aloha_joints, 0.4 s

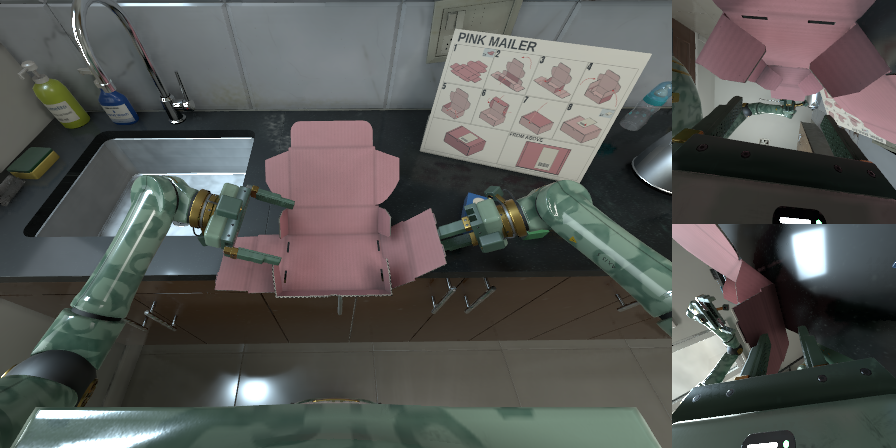R joints 28 50 -35 92 133 -82 32, 428 -204 920, -1 84 -54, 1 -54 -84, 40. L joints 22 25 -15 96 128 -102 133, 422 103 971, -8 -94 -34, 99 -13 10, 110. Torso joints 378. Base. Head 0 54. Camera 125 0 1405, 58 0 -81, 0 -100 0
[0.384, 0.438, -0.268, 1.671, 2.237, -1.777, 2.329, 1.00, 0.494, 0.874, -0.619, 1.597, 2.328, -1.425, 0.564, 0.36, 0.378, 0.000, 0.000, 0.000, 0.000, 0.948]

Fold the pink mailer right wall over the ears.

[0.294, 0.419, -0.196, 1.663, 2.270, -1.674, 2.337, 1.00, 0.494, 0.873, -0.619, 1.596, 2.328, -1.426, 0.564, 0.36, 0.378, 0.000, 0.000, 0.000, -0.001, 0.948]
